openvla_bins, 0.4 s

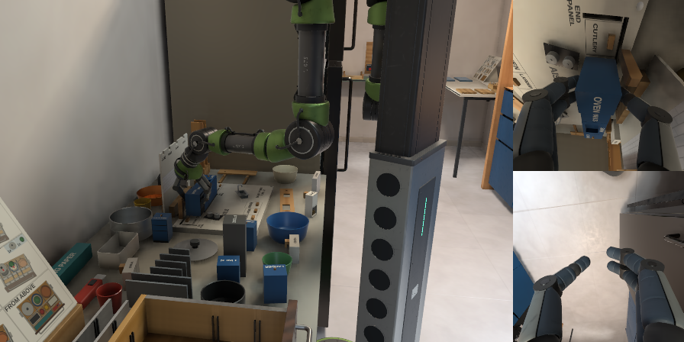R 580 -127 1896, 1 95 32, -98 -5 17, 23, tips 0 -21 146, 12 20 147, -12 20 147. L -204 87 1486, 8 81 59, -98 -3 18, 44, tips 0 30 145, 12 -31 146, -12 -31 146. Base. Camera 640, 0 -95 -32

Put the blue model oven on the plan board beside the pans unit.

128 128 128 128 128 128 48 128 128 128 128 128 128 128 128 128 128 133 130 128 128 128 59 128 128 128 128 128 128 128 128 128 128 128 128
